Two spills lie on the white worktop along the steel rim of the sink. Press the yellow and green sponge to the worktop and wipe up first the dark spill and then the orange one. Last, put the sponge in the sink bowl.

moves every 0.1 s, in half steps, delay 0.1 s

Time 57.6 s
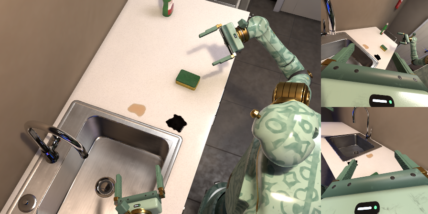C561 R542746447410520462457463582110e641776435 L482729323490523597596475516110e516755214

hold
R498504501498504497500
R496514500496510493500
R491526501495516487500
R489534501492522482496 L502498499
R488538502492526477500
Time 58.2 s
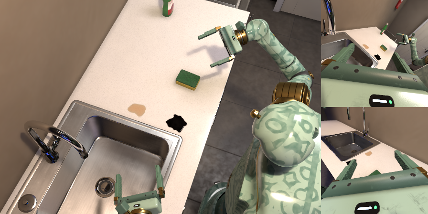C561 R540750448408525469462468587110e642776434 L482729323490523597596475516110e516755214

R486542503491530475500
R486542503489530476500
R488542502489528476497
R489542501491528475500
R488542502491528475500
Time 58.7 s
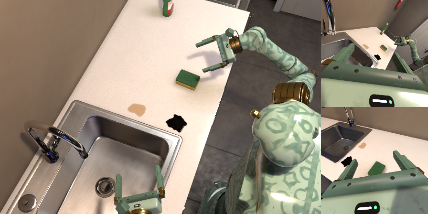C561 R537761448410542489480483597103e645774434 L482729323490523597596475516110e516755214

R488542500489528476500
R488542500489530476497
R491540501489530476500
R491540501491528475500
R491542501491528475500
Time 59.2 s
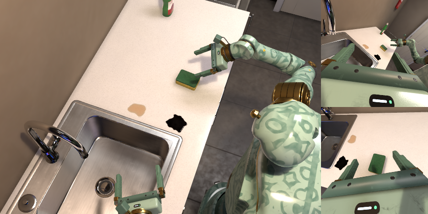C561 R534772449420560507504494600100e644769439 L482729323490523597596475516110e516755214

R489542501489528476497
R491542501489530476500
R492540498490528478500
R492540498492528477500
R492538498490526478500
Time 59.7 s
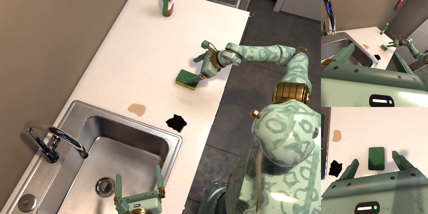C561 R531783449438576518528500596097e635760449 L482729323490523597596475516110e516755214

R495530499491524480500
R496524498494518485497
R499514498497510490497
hold
hold
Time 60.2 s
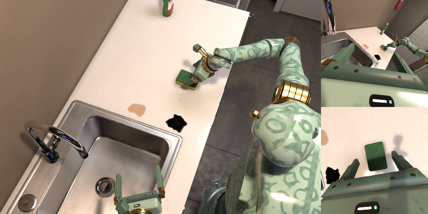C561 R530789449452585523543500590094e625753456 L482729323490523597596475516110e516755214

R500500500
hold
hold
R500502500
R498512504
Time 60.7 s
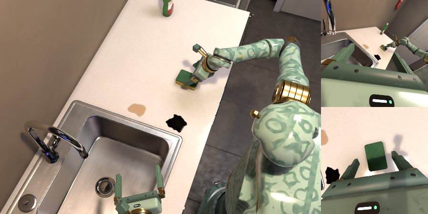C561 R530789449452585523543500590094e625753456 L482729323490523597596475516110e516755214

R494526506
R492536507
R491538505
R493536504
R494528501
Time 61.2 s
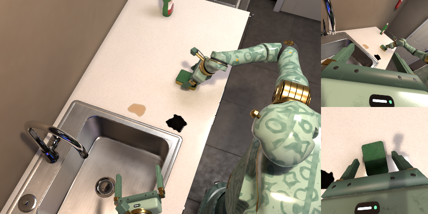C561 R528797450452585523543500590094e624757455 L482729323490523597596475516110e516755214

R496518500
R498504501
hold
R502498499498500501460
R502500499498500501460
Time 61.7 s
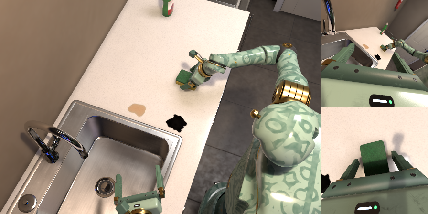C561 R527800450452585523543500590093e624760454 L482729323490523597596475516110e516755214

R500500500500500500461
hold
hold
R502502499500500500497
hold
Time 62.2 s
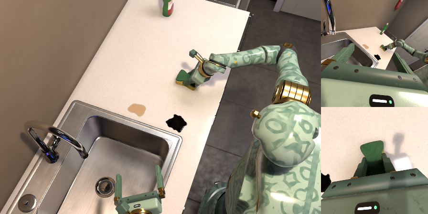C561 R527800450452585523543500590041e624760454 L482729322490523597596475516110e516755214

hold
hold
R499480494500492500500
R498460485500484500500
R497450474500474500500
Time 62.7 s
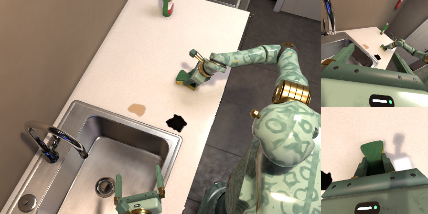C561 R527798449451585521540500592041e624759454 L482729323490523597596475516110e516755214

R497454463500468500500
R497464455500464500500
R497478451500462500500
R496488449500462500500
R495496447498462501500e495508499
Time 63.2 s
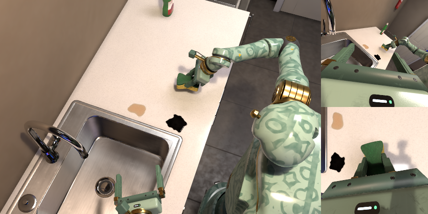C561 R526789439447585506511500599041e624752457 L482729323490523597596475516110e516755214

R497500446498462501500e492512498
R497500446500462500500
R497500446500462500500
R497500446500462500500
R500502447500464500500
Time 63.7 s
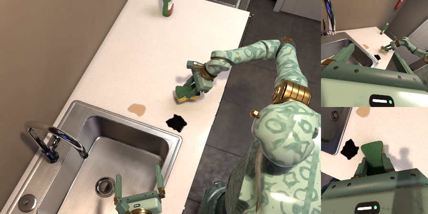C561 R525789425448585488477500597041e621754457 L482729323490523597596475516110e516755214

R500502447500464500500
R501504449500464500500
R499506450497464499500
R500512452497466499500
R499518454500470500500
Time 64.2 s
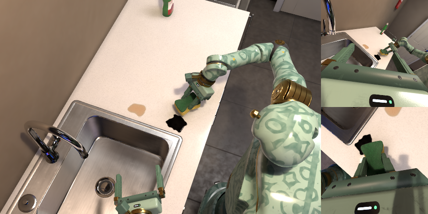C561 R525790412455585472448500585041e615758456 L482729323490523597596475516110e516755214

R501526458500472500500
R500534461500474500500
R503538468500480500500
R502536476500486500500
R501522486
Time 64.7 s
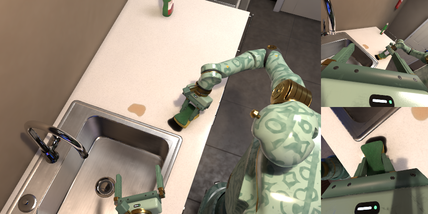C561 R525798402462585463430500572041e610764454 L482729323490523597596475516110e516755214

hold
hold
hold
R500504493
R501508481
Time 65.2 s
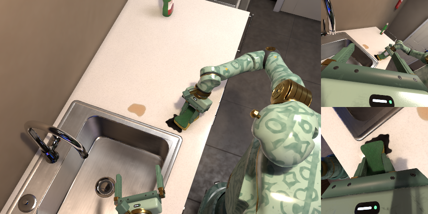C561 R525800401463585463429500570041e609765453 L482729323490523597596475516110e516755214

R492506474
R477504481
R459502493
R449502508
R444502518
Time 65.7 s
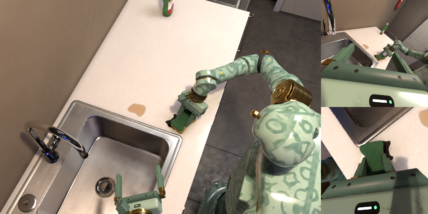C561 R520801398463585462429500570041e604769451 L483729322490523597596475516110e516755214

R441504522
R441504522
R441502522
R440502525
R440504525
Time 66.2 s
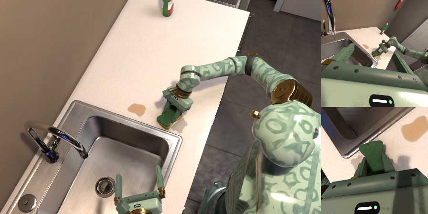C561 R505801403463585462429500570041e592770449 L483729322490523597596475516110e516755214

R444504523
R449502520
R462504515
R482504508
hold
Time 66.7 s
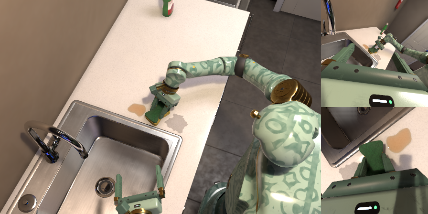C561 R494801407463585462429501570041e582769447 L482729322490523597596475516110e516755214

hold
R488504507501504502500
R470504515501508502500
R453506522501514502500
R443506526500516500500
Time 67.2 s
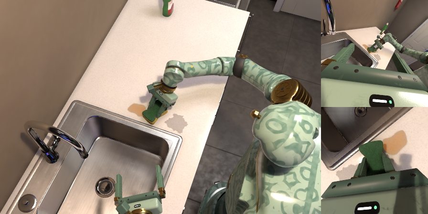C561 R490801409461585463431500572041e580769446 L483729322490523597596475516110e516755214

R439504526500518500500
R437504527502518499500
R439504526503518501500
R439504526503516501500
R442504524501512502500
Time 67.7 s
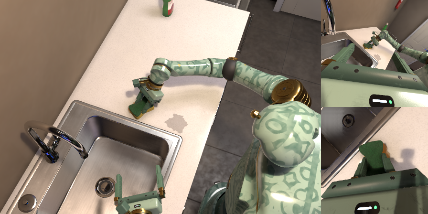C561 R475801415457585469442500581041e570768442 L483729322490523597596475516110e516755214

R450504522
R463504516
hold
R493504504
hold
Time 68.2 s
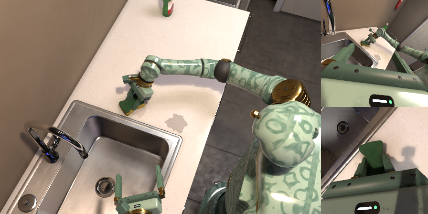C561 R466801418456585470444500583041e562765438 L483729322490523597596475516110e516755214

hold
R496482498
R496456489
R493430467502498499500
R494424441502492499500
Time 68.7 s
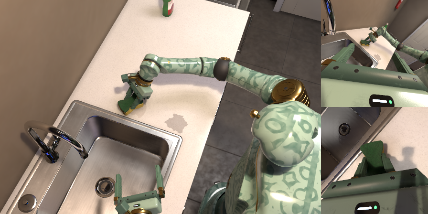C561 R465796416456585471445500583041e561763438 L482729323490523597596475516110e516755214

R497444414502486499500
R500472396502480499500
R501490384502476496500e463500459 L500500500
R501496384502476496500
R502498383501476497500
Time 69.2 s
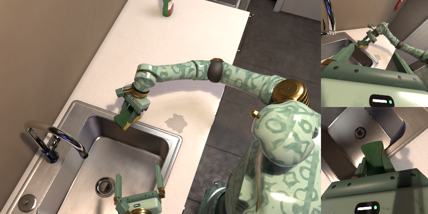C561 R464786392462586466432499573041e552758433 L482729323490523597596475516110e516755214

R503500385502476499500
R503498385502476499500
R502500386503476498500
R502506386502474496500e460496431
R503518392501476497500e468504428
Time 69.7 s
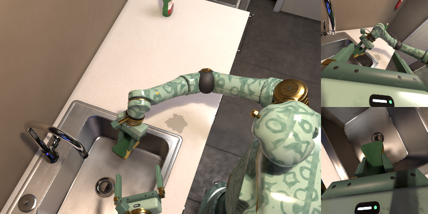C561 R465786362472588461418499557041e542757420 L482729323490523597596475516110e516755214

R504548410502482499500e482518437
R502576435502486499500e495530447
R502600464500492500500e509546460
R502608487e518550471
R502612499e523550475
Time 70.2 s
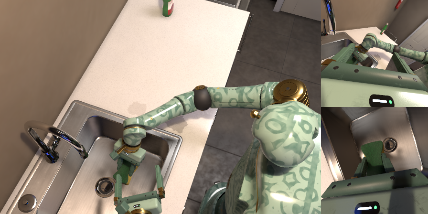C561 R465804344479589459411500546041e538762404 L482729322490523597596475516110e516755214

R501612502e521546472
R501610502
R501606502
R501588502
R501570502
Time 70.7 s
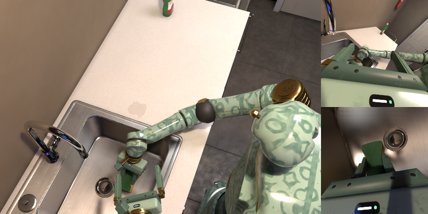C561 R465832344479588458411500546041e542773396 L482729322490523597596475516110e516755214

R501552502
R501540502
R501524502
hold
hold
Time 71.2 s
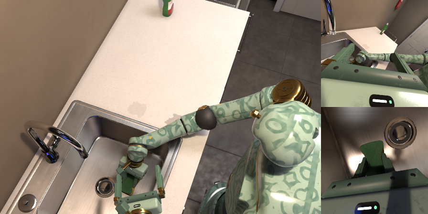C561 R465843344478588458411500546041e543775390 L482729322490523597596475516110e516755214

hold
R500502500502500499540
R500500500502500499540
R500500500500500500540
R501500502500500500540
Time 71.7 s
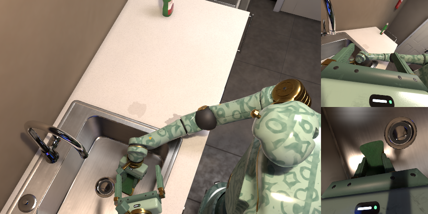C561 R465843344478589459411500546041e543774389 L482729322490523597596475516110e516755214

R503502501500500500538
hold
hold
R500498500
R500486500
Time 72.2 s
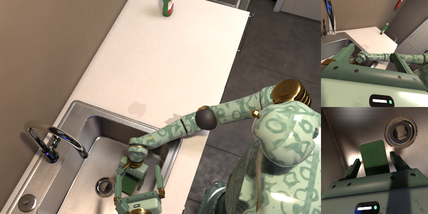C561 R465843344478588459411499546085e543775390 L482729322490523597596475516110e516755214

R500462500
R498436501
R500412500e497488539
R502396499
R503392501
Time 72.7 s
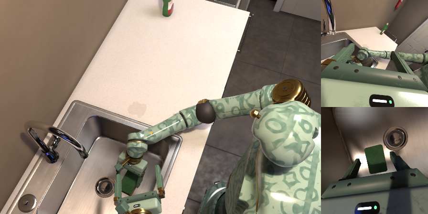C561 R465829344478588459411499546085e543773396 L482729323490523597596475516110e516755214

R506392503
R515392503497500502500
R528394505494498501500
R537396509492498502500e507482549
R547402510490498503500
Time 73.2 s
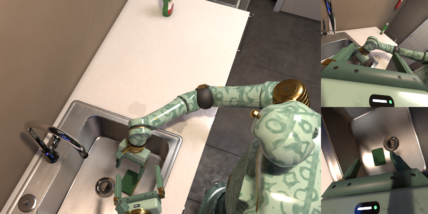C561 R469801345477587457411499546085e541765408 L482729322490523597596475516110e516755214

R555408512489498504500
R553424511489498504500
R542444508492498502500
R526464506
R513484502497500499500
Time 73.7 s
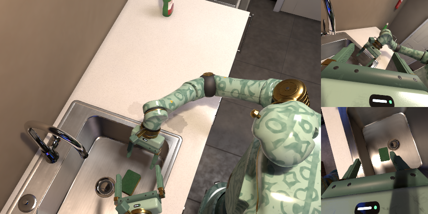C561 R481782348474583450411499545085e545763420 L482729323490523597596475516110e516755214

hold
hold
hold
hold
hold
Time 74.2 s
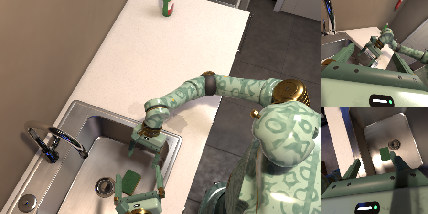C561 R482781348474582449411500545085e545763421 L482729323490523597596475516110e516755214

hold
hold
hold
hold
hold
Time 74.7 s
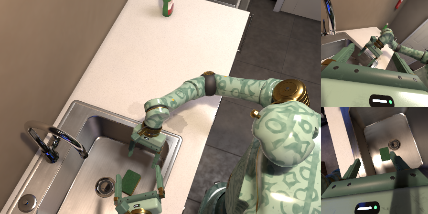C561 R482781348474582449411500545085e545763421 L482729322490523597596475516110e516755214

hold
hold
hold
hold
hold
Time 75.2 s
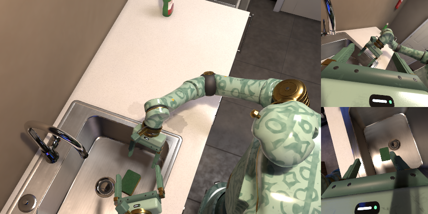C561 R482781348474582449411500545085e545763421 L482729322490523597596475516110e516755214

done
